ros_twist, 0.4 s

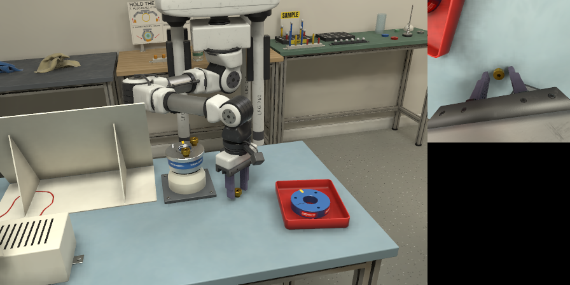R 719 -28 22, -1 0 -100, 64 -77 0, 42. Base. Camera 1557 -156 588, -89 7 -45, 10 99 -4

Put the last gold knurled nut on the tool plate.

twist: {linear: {x: -0.001, y: 0.000, z: -0.003}, angular: {x: 0.00, y: 0.00, z: 0.00}}
gripper: {position: 0.009}
cmd_vel: {linear: {x: 0.000, y: 0.000}, angular: {z: 0.000}}
